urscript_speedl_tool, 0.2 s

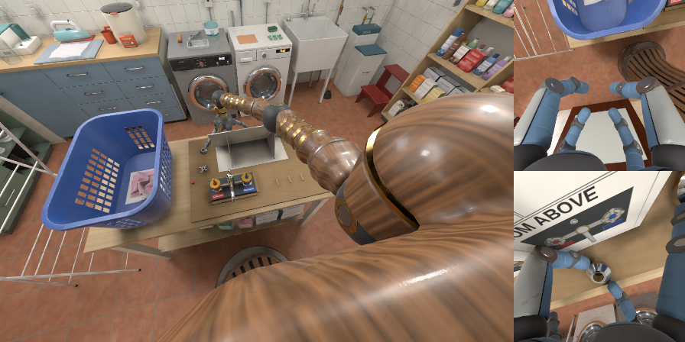R -188 839 772, 0 100 -2, -58 2 81, 53, tips 0 -36 167, 146 0 158, 0 36 167, -146 0 157. L -585 351 15, 0 100 0, 67 0 74, 60, tips 0 40 178, 40 0 178, 0 -40 179, -40 0 178. Base. Head -28 58. Camera 1658, 0 85 52, 100 0 0

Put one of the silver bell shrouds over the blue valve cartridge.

speedl(in_tool([0.000, 0.002, 0.004, 0.00, 0.00, 0.00]), a=5) # right
rq_move(185) # right
set_thumb([0.000, 0.000, 0.000]) # right
set_index([0.000, 0.000, 0.000]) # right
set_middle([0.000, 0.000, 0.000]) # right
set_ring([0.000, 0.000, 0.000]) # right
speedl(in_tool([0.000, 0.000, 0.000, 0.00, 0.00, 0.00]), a=5) # left
rq_move(177) # left
set_thumb([0.000, 0.000, 0.000]) # left
set_index([0.000, 0.000, 0.000]) # left
set_middle([0.000, 0.000, 0.000]) # left
set_ring([0.000, 0.000, 0.000]) # left
set_base([0.000, 0.000, 0.00])
set_head([0.00, 0.00])
